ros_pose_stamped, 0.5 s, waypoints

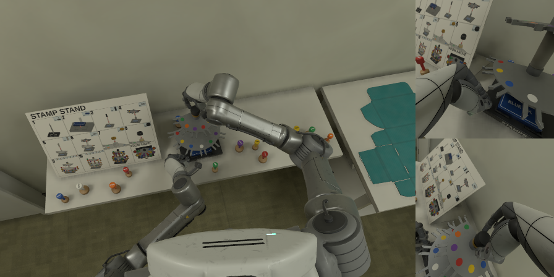R 638 -68 239, 0 -1 -100, 81 59 -1, 23, tips 14 23 134, 18 78 136, 7 48 68, -11 47 60. L 553 5 33, 46 -46 -76, -71 -71 0, 0, tips 17 -43 135, 18 -55 136, 7 -47 79, -11 -44 70. Base. Camera 81 28 1144, 43 -11 -90, -25 -97 0
right_pose: {position: {x: 0.6383, y: -0.0683, z: 0.2392}, orientation: {x: 0.454, y: 0.891, z: -0.005, w: 0.003}}
right_gripper: {position: 0.0233}
right_thumb: {thumb_x: 0.0141, thumb_y: 0.0235, thumb_z: 0.1341}
right_index: {index_x: 0.0175, index_y: 0.0776, index_z: 0.1356}
right_middle: {middle_x: 0.0072, middle_y: 0.0483, middle_z: 0.0683}
right_ring: {ring_x: -0.0108, ring_y: 0.0471, ring_z: 0.0605}
left_pose: {position: {x: 0.5529, y: 0.0047, z: 0.0330}, orientation: {x: 0.867, y: -0.360, z: 0.318, w: 0.132}}
left_gripper: {position: 0.0000}
left_thumb: {thumb_x: 0.0172, thumb_y: -0.0428, thumb_z: 0.1345}
left_index: {index_x: 0.0183, index_y: -0.0553, index_z: 0.1356}
left_middle: {middle_x: 0.0070, middle_y: -0.0474, middle_z: 0.0790}
left_ring: {ring_x: -0.0107, ring_y: -0.0436, ring_z: 0.0701}
base: {forward: 0.0000, left: 0.0000, turn_left: 0.000}

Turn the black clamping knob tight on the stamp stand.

right_pose: {position: {x: 0.6387, y: -0.0698, z: 0.2411}, orientation: {x: -0.073, y: 0.997, z: 0.001, w: 0.000}}
right_gripper: {position: 0.0260}
right_thumb: {thumb_x: 0.0144, thumb_y: 0.0234, thumb_z: 0.1341}
right_index: {index_x: 0.0164, index_y: 0.0785, index_z: 0.1356}
right_middle: {middle_x: 0.0072, middle_y: 0.0474, middle_z: 0.0791}
right_ring: {ring_x: -0.0107, ring_y: 0.0443, ring_z: 0.0700}
left_pose: {position: {x: 0.5527, y: 0.0048, z: 0.0234}, orientation: {x: 0.868, y: -0.360, z: 0.317, w: 0.132}}
left_thumb: {thumb_x: 0.0215, thumb_y: -0.0640, thumb_z: 0.1259}
left_index: {index_x: 0.0224, index_y: -0.0337, index_z: 0.1257}
left_middle: {middle_x: 0.0070, middle_y: -0.0474, middle_z: 0.0733}
left_ring: {ring_x: -0.0106, ring_y: -0.0436, ring_z: 0.0657}
base: {forward: 0.0003, left: 0.0006, turn_left: -0.001}
